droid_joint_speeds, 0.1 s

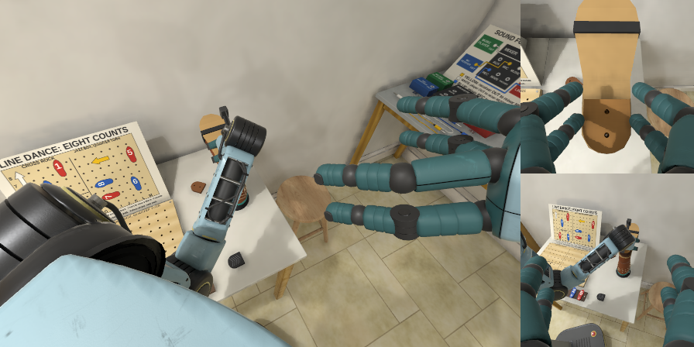R joints 76 39 -38 140 94 -70 116, 295 30 1404, 18 84 -50, 97 -23 -4, 112, tips 19 -66 131, 19 66 131, -19 66 131, -19 -66 131. L joints 4 -4 6 119 -36 -93 131, 464 378 1059, 33 55 -76, 86 -52 0, 46, tips 19 31 131, 19 -31 131, -19 -32 131, -19 32 131. Torso joints 872. Base. Camera 116 41 1564, 51 33 -80, 55 -84 0

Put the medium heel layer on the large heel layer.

[0.01, 0.00, 0.00, 0.00, 0.00, 0.00, 0.00, 0.00, 0.000, 0.000, 0.000, 0.000, 0.000, 0.000, 0.000, 0.000, 0.000, 0.000, 0.000, 0.000, -0.02, 0.05, -0.05, -0.06, 0.03, 0.02, 0.10, 0.59, 0.000, 0.000, 0.000, 0.000, 0.000, 0.000, 0.000, 0.000, 0.000, 0.000, 0.000, 0.000, -0.002, 0.000, 0.000, 0.00]
